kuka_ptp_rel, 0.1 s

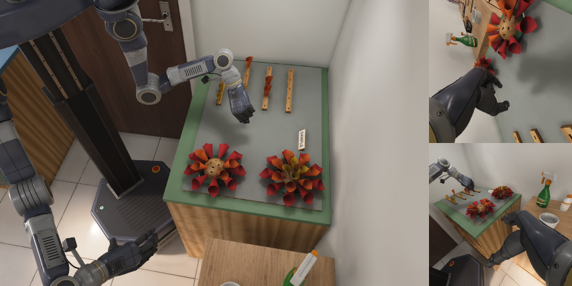R joints 17 44 -11 45 65 -104 -47, 501 -123 174, -55 42 -72, 52 85 10, 96, tips 15 -12 123, 21 106 124, 4 106 125, -13 107 122, -28 104 102. L joints 66 6 -10 101 33 -86 -108, 365 463 118, 23 47 -85, -71 68 18, 22, tips 15 -21 124, 15 -73 126, 6 -43 74, -10 -41 66, -21 -40 59. Torso joints 698. Base. Camera 899 -103 1066, -45 34 -83, 65 76 -5

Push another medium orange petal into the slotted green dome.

L: PTP_REL {A1 1.96, A2 1.92, A3 1.98, A4 -3.16, A5 1.77, A6 -0.83, A7 -2.84}
L: GRIP(21.8)
